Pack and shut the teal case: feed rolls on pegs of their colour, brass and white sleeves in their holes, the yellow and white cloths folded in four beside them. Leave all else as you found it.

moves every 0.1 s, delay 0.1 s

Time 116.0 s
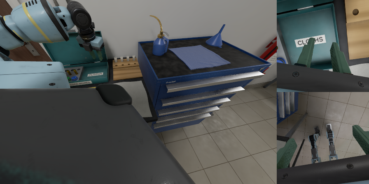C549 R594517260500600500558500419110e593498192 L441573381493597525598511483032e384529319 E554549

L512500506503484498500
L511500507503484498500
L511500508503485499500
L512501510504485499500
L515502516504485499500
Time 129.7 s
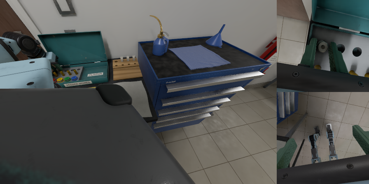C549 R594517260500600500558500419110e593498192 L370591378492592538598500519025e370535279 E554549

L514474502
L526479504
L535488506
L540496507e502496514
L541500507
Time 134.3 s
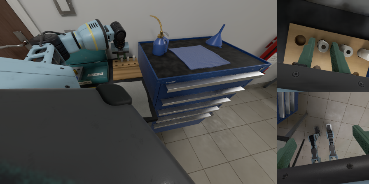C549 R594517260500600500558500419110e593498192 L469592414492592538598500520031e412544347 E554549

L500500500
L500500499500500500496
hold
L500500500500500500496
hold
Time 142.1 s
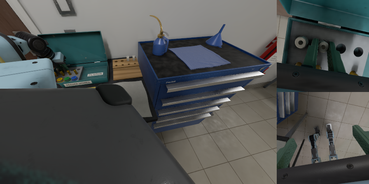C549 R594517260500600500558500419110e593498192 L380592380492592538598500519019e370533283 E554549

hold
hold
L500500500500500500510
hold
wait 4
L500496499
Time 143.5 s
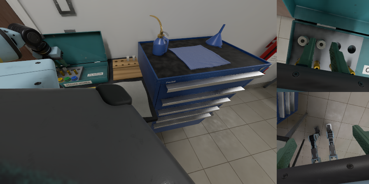C549 R594517260500600500558500419110e593498192 L382582380492592538598500519029e371529283 E554549

L532487506500502500500
L537496506500502500500e503497516
L539500506500502500500e503500517
L539500506500502499500
L539499506500502499500
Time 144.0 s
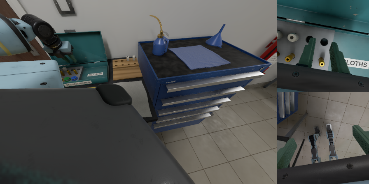C549 R594517260500600500558500419110e593497192 L401579383494592539599500516029e373527291 E554549

L539499506500502500500
L539500506500503500500
L538500507e507501524
L538499506500502500500e509504527
L539499506500502500500
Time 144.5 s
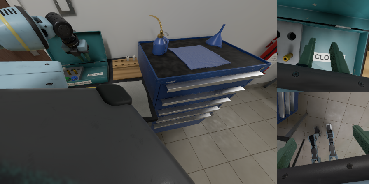C549 R594517260500600500558500419110e593498192 L422579386495592539599500512029e377526304 E554549

L539500506500502500500
L539500507500502500500
L538500507500502500500
L539499507500502500500
L538499506500502500500e517512529
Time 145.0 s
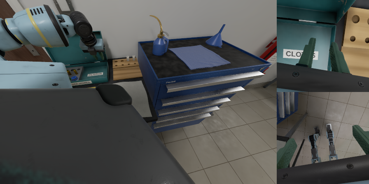C549 R594517260500600500558500419110e593498192 L443578390496592539600500509029e385528320 E554549

L538499506500503500500
L538500508
L538500509500503500500
L537500513500505499500
L535501518500507499500
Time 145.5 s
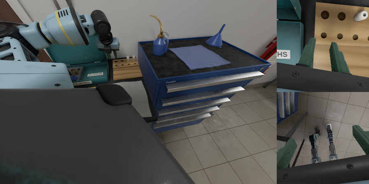C549 R594517260500600500558500419110e593498192 L462578394499592539600500504029e394533333 E554549

L531503524501510500500
L528503528501512500500
L524504531501513500500
L521504531501513500500
L515507526500510500500
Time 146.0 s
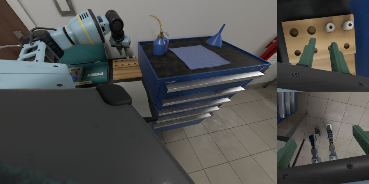C549 R594517260500600500558500419110e593498192 L477580408506592538599500484029e408541344 E554549

L510509520500507500500
L505509513501504500500
L501508507
L500504503
L500501501
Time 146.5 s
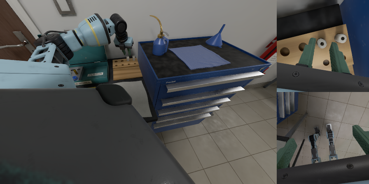C549 R594517260500600500558500419110e593498192 L481584416510592538597500475029e415544348 E554549

hold
hold
L500502500
L500504500
L500508500
L501512501
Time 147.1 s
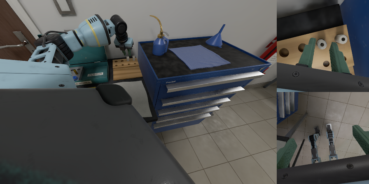C549 R594517260500600500558500419110e593498192 L481585416510592538597500475029e415545348 E554549

L501514501
L501513500
L500509500
L500506500
hold
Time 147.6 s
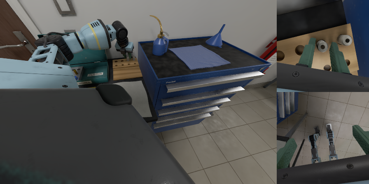C549 R594517260500600500558500419110e593498192 L481592416510592538597500475029e415545348 E554549

hold
hold
L500500500500500500496
hold
L500500500500500500496
hold
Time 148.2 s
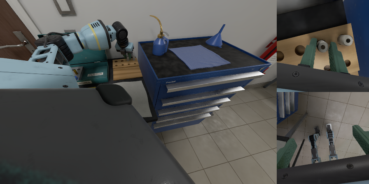C549 R594517260500600500558500419110e593498192 L481592416510592538597500475021e415545348 E554549

L500500500500500500496
hold
L500500500500500500496
hold
L500500500500500500496
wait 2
L500496500
L500490500
L500480500
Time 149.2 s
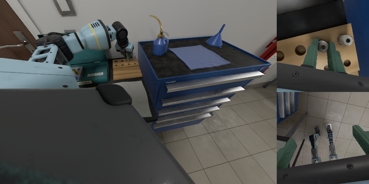C549 R594517260500600500558500419110e593498192 L481591416510592538597500475019e415545348 E554549

L499473499
L494471493500498500500
L488472487500495500500
L481482479500491500500
L476491474500487500500
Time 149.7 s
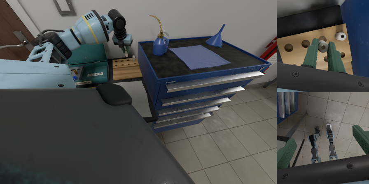C549 R594517260500600500558500419110e593498192 L479578414509592538598500478019e413543347 E554549

L473498470499486500500
L472500469499486500500e473487480
L470501471499487500500e473490478
L468500474499488500500
L464501479499491500500
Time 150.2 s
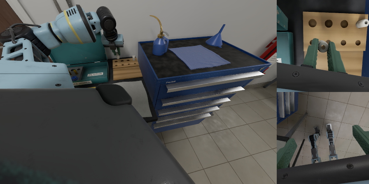C549 R594517260500600500558500419110e593498192 L462576397499592540600500505019e396535334 E554549

L462501484499495500500
L461501489499497500500
L460501492500498500500
L460501494500498500500e480493469
L459501494e482495469
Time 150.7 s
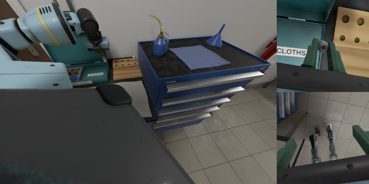C549 R594517260500600500558500419110e593498192 L444576390495592539599500513019e386529321 E554549

L459501494500499500500e484495469
L459500493500498500500e485497469
L460501493e487499471
L460501494500499500500e489500472
L459501494500498501500e490501473
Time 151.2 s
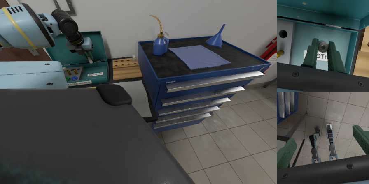C549 R594517260500600500558500419110e593498192 L420577386495592539599499515019e376527301 E554549

L459501494
L459501494500498500500
L460501494500498500500
L464500494
L469500495500499500500
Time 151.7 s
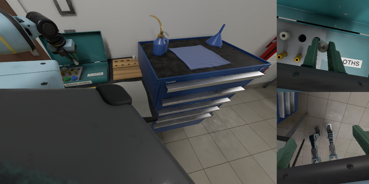C549 R594517260500600500558500419110e593498192 L398578383493592538598500518019e372527289 E554549

L478501497
L487500498
L494500499500499501500
hold
L500500500500500500500
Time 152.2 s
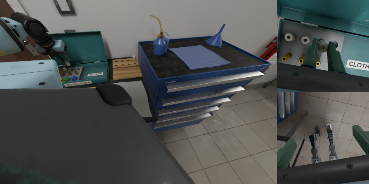C549 R594517260500600500558500419110e593498192 L389578381493592538598500519019e372527286 E554549

hold
hold
hold
L501501500
L501502500
L501504501
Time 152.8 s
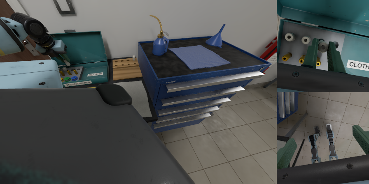C549 R594517260500600500558500419110e593498192 L389578381493592538598500519019e372528286 E554549

L500505501
L500506500
L500506500e499506500
L500505500
L501506500
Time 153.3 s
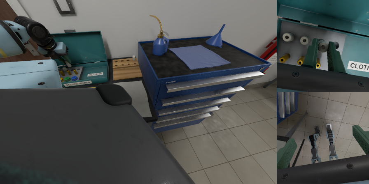C549 R594517260500600500558500419110e593498192 L389580382492592538598500519019e371529286 E554549

L501506500
L500506500
L500505500
L500505500
L500506500
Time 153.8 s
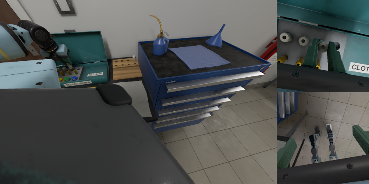C549 R594517260500600500558500419110e593497192 L389583382492592538598500519019e371530286 E554549

L500506500
L500506500
L500505500
L500505500
L500506500
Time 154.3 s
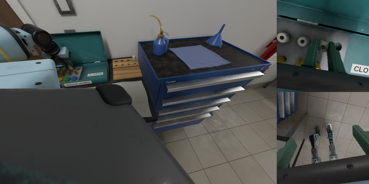C549 R594517260500600500558500419110e593497192 L389587382492592538598500519019e371531287 E554549

L500506500
L500506499
L500506499
L500506500
L500506500
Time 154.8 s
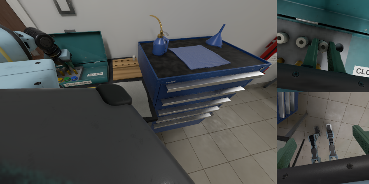C549 R594517260500600500558500419110e593497192 L389590382492592539598500519019e371532287 E554549

L500505500
L500505499
L500504499
L500503499
hold
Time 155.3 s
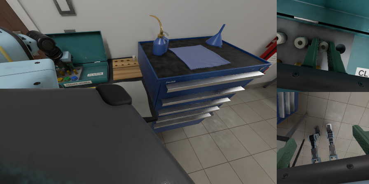C549 R594517260500600500558500419110e593497192 L389592382492592539598500519019e371532287 E554549

L500500500
hold
hold
hold
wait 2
L500500500500500500510
